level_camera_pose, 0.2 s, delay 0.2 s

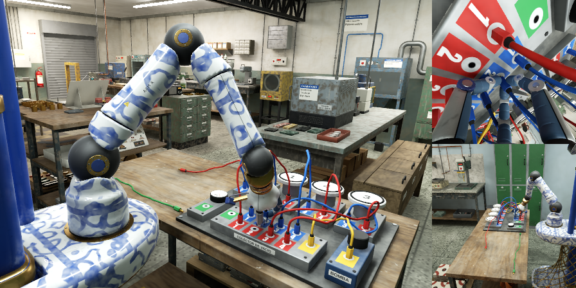R 158 440 828, 21 83 51, 33 -55 76, 9, tips 0 -14 143, 10 7 144, -10 7 144. Base. Camera 1363, 1 26 96, 100 -3 0
R540610457521583551533445576009t500500500i500500500m500500500 B500500500

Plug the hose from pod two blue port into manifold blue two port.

R540613457514593534537464586028t500520486i462481462m538481463
